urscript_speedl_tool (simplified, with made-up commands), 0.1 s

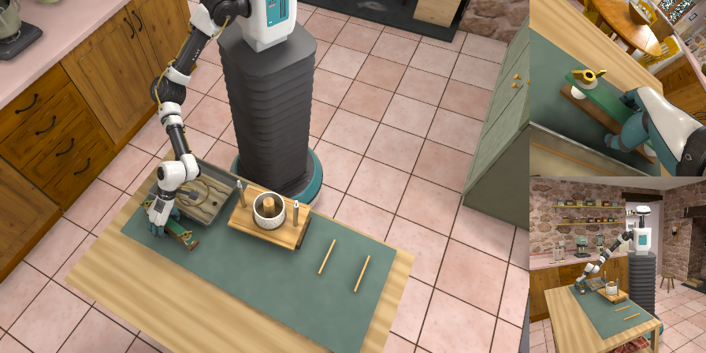R -388 1139 511, 0 100 0, -53 0 -85, 55, tips 15 12 124, 21 82 125, 4 82 126, -12 83 121, -28 85 109. Base. Camera 1167, -4 85 53, 100 5 0

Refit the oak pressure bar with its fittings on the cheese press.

speedl(in_tool([0.002, -0.003, -0.002, 0.00, 0.00, 0.00]), a=5)
rq_move(108)
set_thumb([0.000, 0.000, 0.000])
set_index([0.000, 0.000, 0.000])
set_middle([0.000, 0.000, 0.000])
set_ring([0.000, 0.000, 0.000])
set_little([0.000, 0.000, 0.000])
set_base([0.000, 0.000, 0.00])
